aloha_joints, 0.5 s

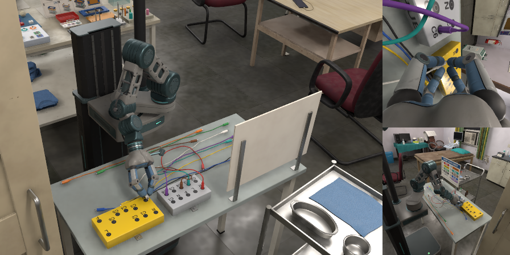R joints -48 119 32 129 -39 -13 -5, 501 -198 66, 73 -24 -64, 21 -82 54, 14, tips 0 -18 157, 16 0 155, 0 15 155, -17 0 157. Torso joints 580. Base. Camera 1520 -892 1289, -60 53 -60, 63 77 5
[-0.834, 2.075, 0.551, 2.253, -0.682, -0.223, -0.091, 0.09, 0.000, -0.018, 0.157, 0.016, 0.000, 0.155, 0.000, 0.015, 0.155, -0.017, 0.000, 0.157, 0.580, 0.000, 0.000, 0.000]

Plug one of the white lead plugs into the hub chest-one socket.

[-0.850, 2.046, 0.520, 2.311, -0.616, -0.320, -0.004, 0.08, 0.000, -0.017, 0.157, 0.017, 0.000, 0.156, 0.000, 0.015, 0.156, -0.014, 0.000, 0.156, 0.580, 0.000, 0.000, 0.000]
